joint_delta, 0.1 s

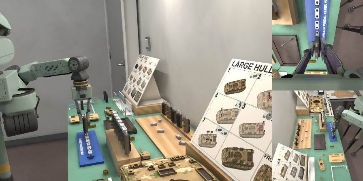R joints -105 105 61 137 58 97 52, 464 142 910, 0 0 -100, -100 0 0, 18. Torso joints 565. Base. Camera 422 -1002 1275, 24 95 -22, 96 -26 -6

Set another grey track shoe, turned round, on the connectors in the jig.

R496492512502513498507482 B500500500
